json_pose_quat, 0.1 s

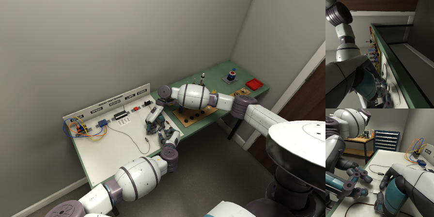R 687 3 822, -45 3 -89, 5 100 0, 4, tips 25 40 132, 27 74 133, 9 54 88. L 637 -8 865, 87 5 -49, -9 99 -6, 9, tips 22 -37 153, 24 -78 155, 8 -55 93. Base. Camera 178 356 1769, 52 -39 -76, -55 -83 5
{"right": {"position": [0.687, 0.003, 0.822], "rotation": [0.231, -0.024, -0.973, -0.008], "gripper": 0.004, "thumb": [0.025, 0.040, 0.132], "index": [0.027, 0.074, 0.133], "middle": [0.009, 0.054, 0.088]}, "left": {"position": [0.637, -0.008, 0.865], "rotation": [0.503, -0.056, 0.863, -0.002], "gripper": 0.009, "thumb": [0.022, -0.037, 0.153], "index": [0.024, -0.078, 0.155], "middle": [0.008, -0.055, 0.093]}, "base": [0.000, 0.000, 0.000]}

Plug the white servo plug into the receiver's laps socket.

{"right": {"gripper": 0.002, "thumb": [0.025, 0.041, 0.132], "index": [0.027, 0.073, 0.133], "middle": [0.009, 0.054, 0.084]}, "left": {"index": [0.024, -0.079, 0.155]}}
